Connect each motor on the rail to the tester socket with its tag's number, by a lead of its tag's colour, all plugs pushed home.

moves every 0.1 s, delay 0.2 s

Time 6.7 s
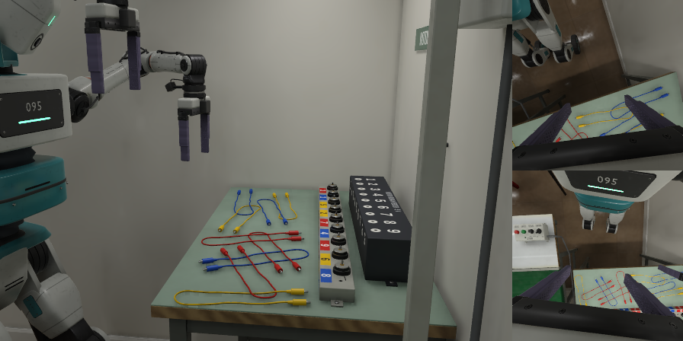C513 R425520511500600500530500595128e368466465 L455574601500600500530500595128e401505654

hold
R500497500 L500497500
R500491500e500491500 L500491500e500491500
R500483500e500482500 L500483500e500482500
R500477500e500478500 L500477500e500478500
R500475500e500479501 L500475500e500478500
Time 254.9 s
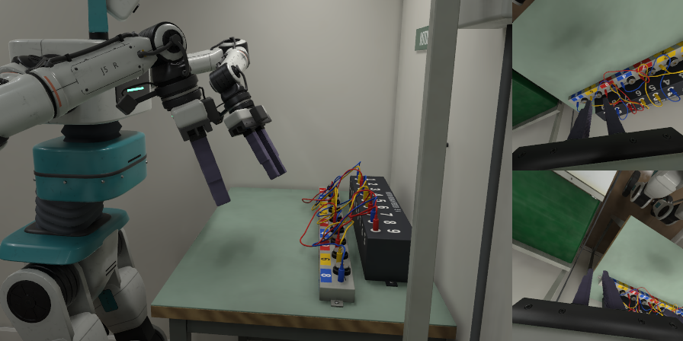C513 R488561442533594509477499597022e415523387 L514568530547585474550499587026e478498625

L498489554503503505500
L499492551503503505500e461505535
L500494544502503504500
L501495535501502503500
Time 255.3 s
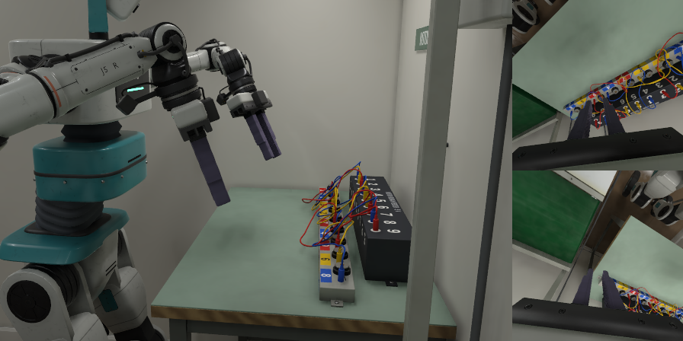C513 R488561442533594509477499597022e415523387 L512562554540588475555499584026e460501644

L501497525502501502500
L501499516502501501500
L501499509
L501500504500500501500
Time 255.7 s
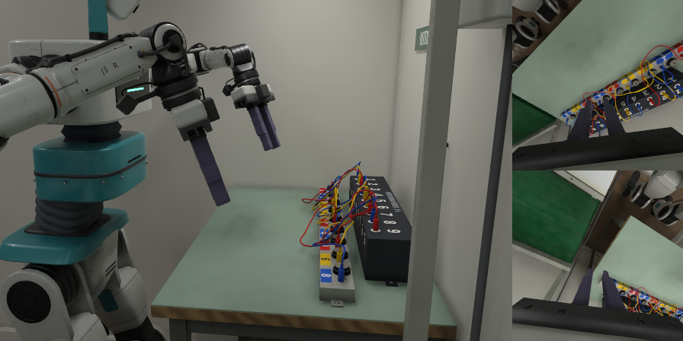C513 R488561442533594508477500597022e415523387 L512561568535590476557500582026e451504650

hold
hold
hold
hold
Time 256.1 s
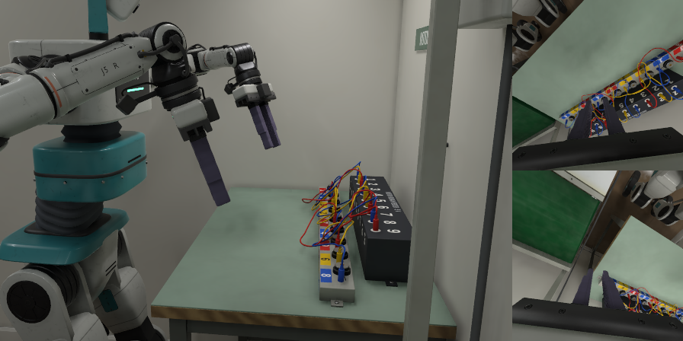C513 R488561442533594508477500597022e415523387 L512560570534591475558500582026e451504651

hold
hold
hold
hold
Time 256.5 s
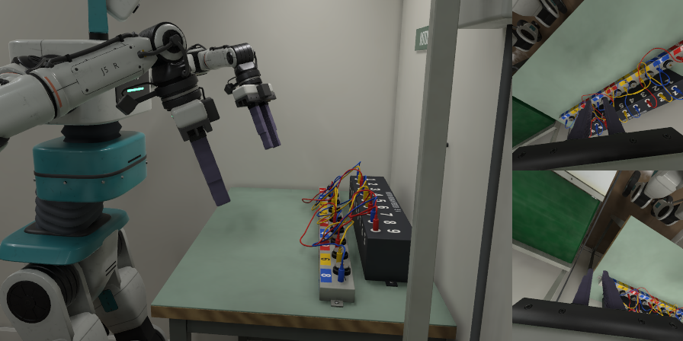C513 R488561442533594508477500597022e415523387 L512561570534591476558500582026e451504651

hold
hold
hold
hold
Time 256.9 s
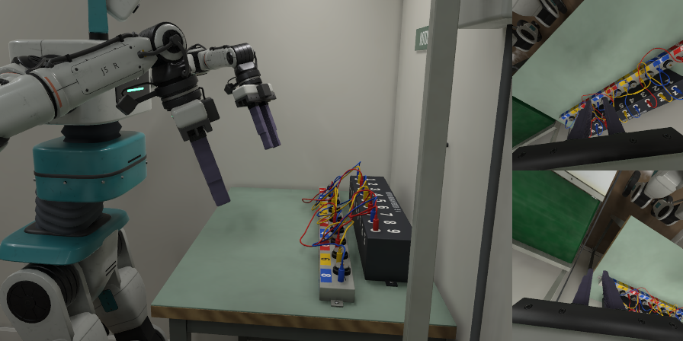C513 R488561442533594508477500597022e415523387 L512561570534591476558500582026e451504651

done
